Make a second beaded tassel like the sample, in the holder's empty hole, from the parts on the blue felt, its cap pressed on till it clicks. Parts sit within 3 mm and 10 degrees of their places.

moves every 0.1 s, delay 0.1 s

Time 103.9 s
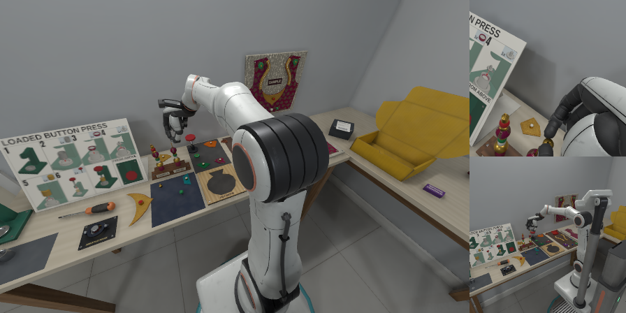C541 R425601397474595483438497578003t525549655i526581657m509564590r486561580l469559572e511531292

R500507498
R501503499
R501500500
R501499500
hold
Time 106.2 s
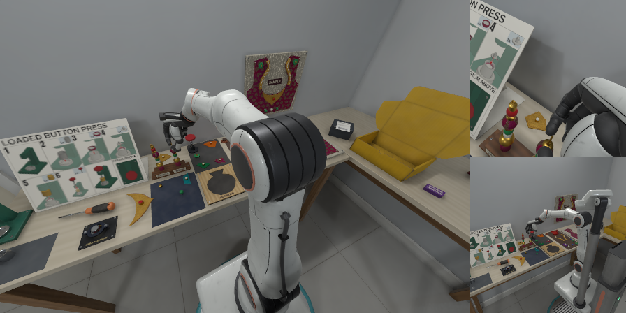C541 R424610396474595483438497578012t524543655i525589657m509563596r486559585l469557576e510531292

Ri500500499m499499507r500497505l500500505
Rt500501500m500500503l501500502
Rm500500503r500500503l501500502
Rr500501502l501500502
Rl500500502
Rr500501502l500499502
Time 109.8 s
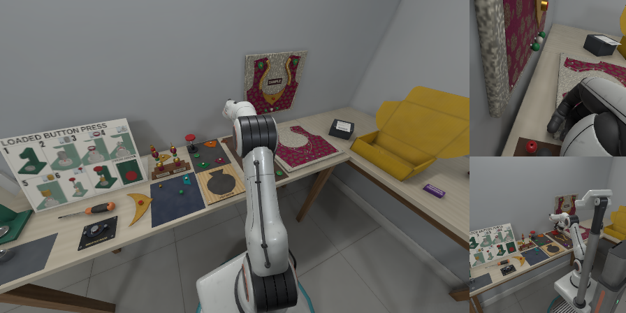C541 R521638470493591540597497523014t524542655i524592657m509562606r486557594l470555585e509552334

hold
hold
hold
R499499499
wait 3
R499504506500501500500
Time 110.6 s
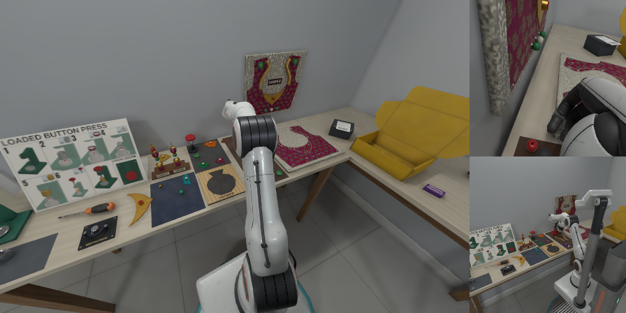C541 R521638470493591540597497523014t524542655i524592657m509562606r486557594l470555585e509552334

R498508513500502499500
R498513513499502499500
R499513510
R500512505
R500510502
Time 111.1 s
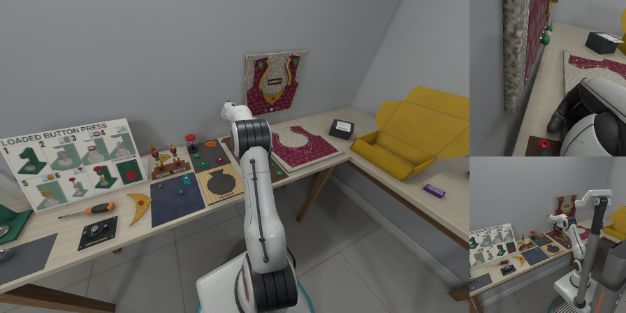C541 R520644476495592539598496521014t525542655i524592657m509562606r486557594l470555585e508559341

R500507500
R500501499
Rr499500500
Rt500504500i501497500
Rt500506500i501495500
hold
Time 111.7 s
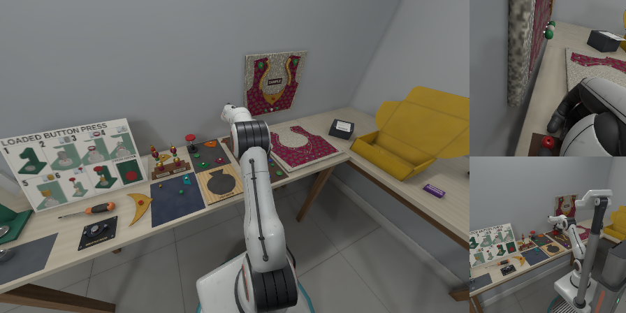C541 R520646477495592539598496521012t525544655i525591657m509562606r486557594l470555585e507560342

Ri500495500
Ri500495500
Rt499502500i500495500
Rt500503500i501495500
Rt500501499i500498499
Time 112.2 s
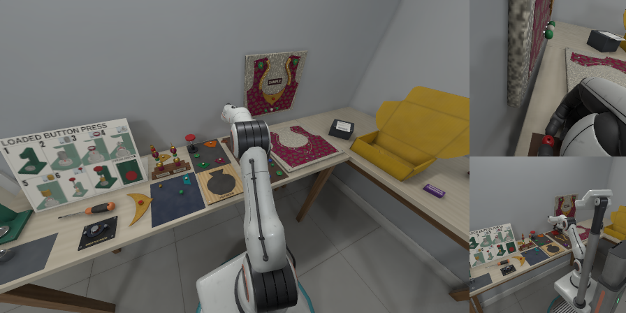C541 R520646477495592539598496521004t524548655i525584657m509562605r486557594l469555585e507560342

Rt501505496i501494496m500500496r500501497l501501497
Rt502509495i502490494r500500496l501501496
Rt501511495i502490494m500500495r500500496
R500496499t501511496i502489495m500500495r500500496l501501496
R500491499r500500496
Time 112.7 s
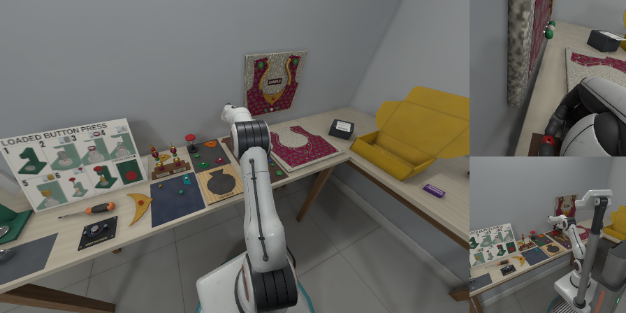C541 R520646476495592539598496521002t525549654i526582656m509562601r486557590l470556581e507560342

R500484499t501509497i501492497m500500496r500501496l501501497
R500480499t501505498i501495498m500500496r500501496l500501497
R500478500t501504498i501496498m500500496r500501496l500501497
R500481499m500500496r500501496l500501497
R500489499i500496498m500500496r500501496l500501497
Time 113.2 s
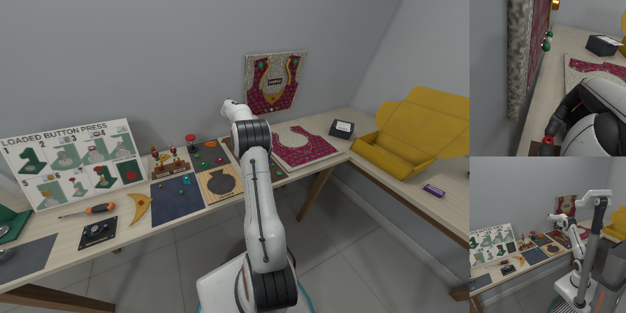C541 R520637477495592540598496521003t525549654i526582656m509562594r486558584l469558576e508557339

Rm500501496l500501497
Rr500502498
hold
R499498497
R491494490500494500500m500501500r499502499
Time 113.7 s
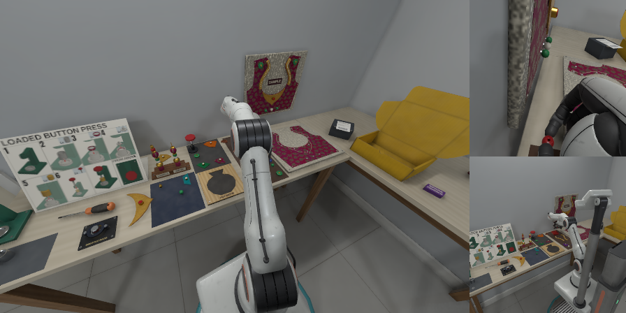C541 R520636476495592539598496521003t525549654i526582656m509563589r486560580l469559572e508557339

R480490482500487500500
R472486474500481500500t501505498i501495498
R467485469500478500500t501507497i501494497
R464484467500476501500t501508497i502493497
R463484467500476501500t501509497i502492496
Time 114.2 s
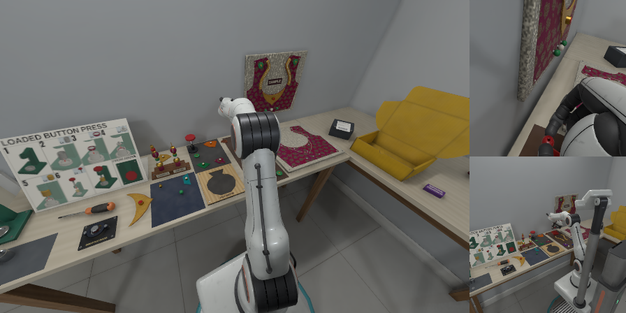C541 R506630464484592536587496550003t525549654i526582656m509564589r486561579l469559572e509542321

R464484468499476501500t501510496i502490495
R464484468499475500500t501511496i501489495
R463483468500475501500
R463483468500476501500i502489495
R464484469499476501500
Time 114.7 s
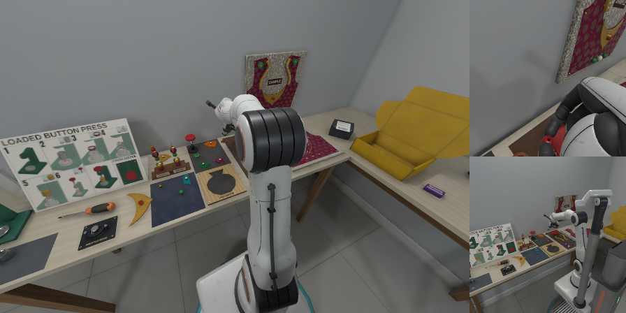C541 R485622447469592525555495583002t525549654i526582656m509564589r486561579l469559572e512534302

R465485470499476501500
R465484471499476501500
R464484471499476501500
R463484470499475501500
R462484469499475501500
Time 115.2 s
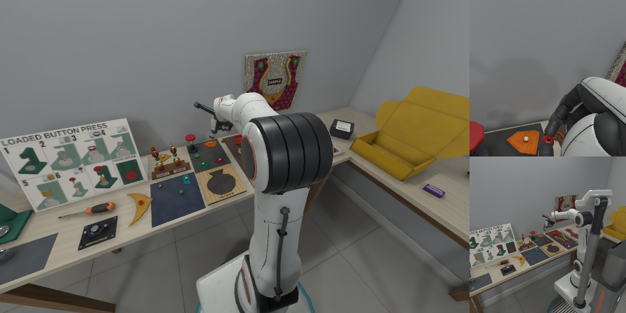C541 R465614430462592509514496599002t525549654i526582656m509564589r486561579l469559572e514531293

R461483469499475501500
R460483469499475502500
R461483469499475502500
R461483469499475502500
R461483469499475501500
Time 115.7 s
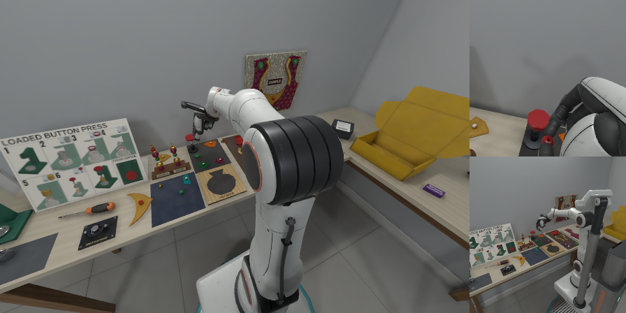C541 R444606412462592491469496595002t525549654i526582656m509564589r486561579l469559572e513531291

R462484471499476501500
R469487476499481502500
R478491483499486502500
R489494490499492501500
R496497497499497501500
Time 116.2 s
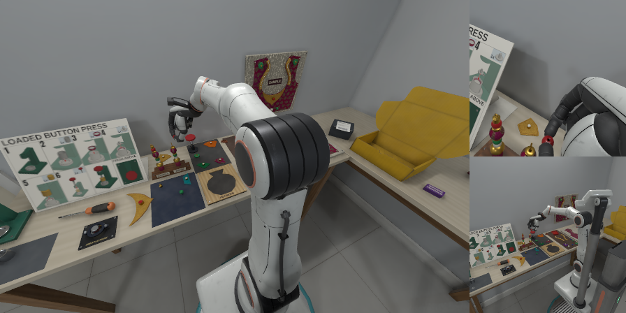C541 R428599399467592479439496579002t525549654i526582656m509564589r486561579l469559572e511532294

hold
Rt502507497i501493497m500500499
R501499499t501505498i500495498
R496503496
R491509492
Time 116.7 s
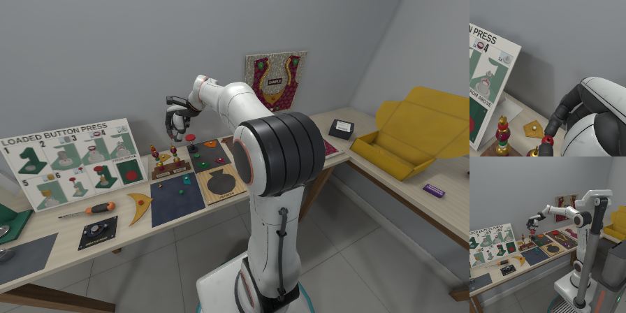C541 R427599398467592478438496578003t525549654i526582657m509564588r486561579l469559572e511532294

R492511492
R497510496
R501506498
hold
hold
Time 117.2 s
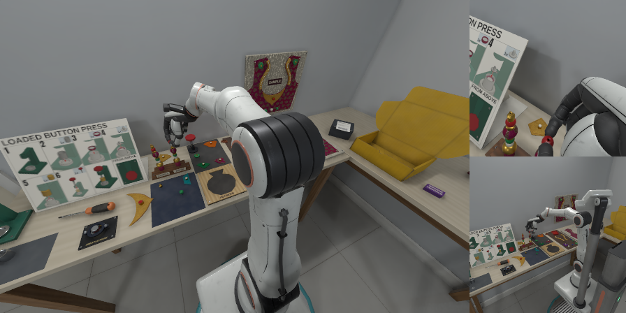C541 R424605396467592478438497578003t525549654i525582657m509564588r486561579l469559572e511532294

hold
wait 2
R500506499
R500512499t501504499i501496498
R500510499t500501499i500499499
Rt500499500i500501500
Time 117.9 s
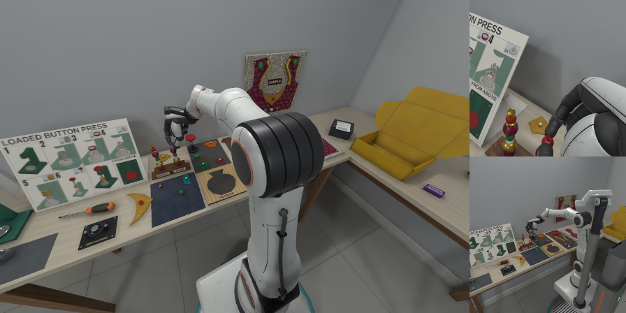C541 R424608396467592478438497578003t525549655i526582657m509564588r486561579l469559572e510532294

Rt500499500i500501500
Rt500498500i500502500
Rt500498500i500502500
Rt500494500i499506500m500499503r500499502l500499502
Rt500496500i499506500m500499508
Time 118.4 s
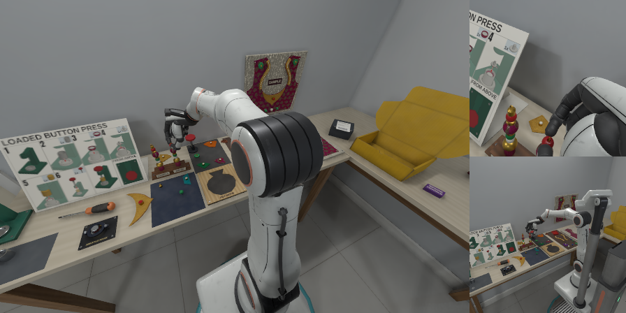C541 R424608396467592478438497578008t525546655i525585657m509564588r486561579l469559572e510532294

Rm500499508r500497508l501497507
Rt499500500m500500509r500498505l501499504
Ri500500499m500500508r500498509l501498507
Rm500499507r500499507l501499506
Rm500500503r500499506
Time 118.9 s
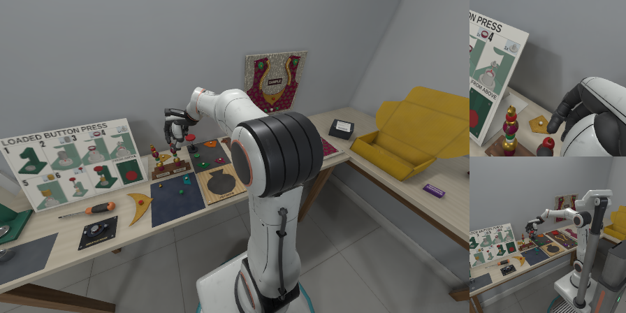C541 R424608396467592478438497578013t524543655i524591657m509563602r486558589l469556580e510532294

Rm500500502
Rm500500502r500500501l501500501
Rr500500501
hold
R501497499
R501485499500501500500
R500473497500503499500t500502500i500498500
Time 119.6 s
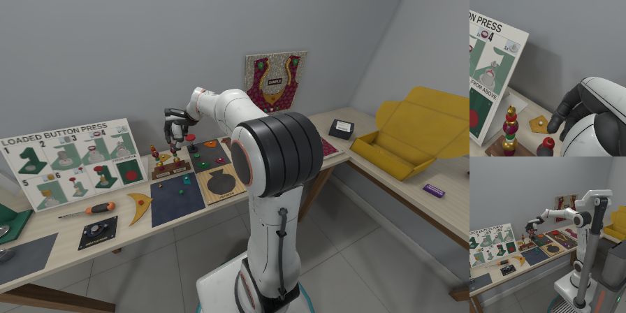C541 R424607396467592478438497578012t524543655i525591656m509562605r486557594l470555584e511532294

R499474491501510498500t500503499i500498499m500500499r500500499
R497483486502516497500t500502500i500498500m499500500r500499500
R496488484503519496500t500502499i500498499r500500499
R496491485503518495500t500499500i500500501m500500501r500500501
R496493485502517496500t500501500i500498500r500501500
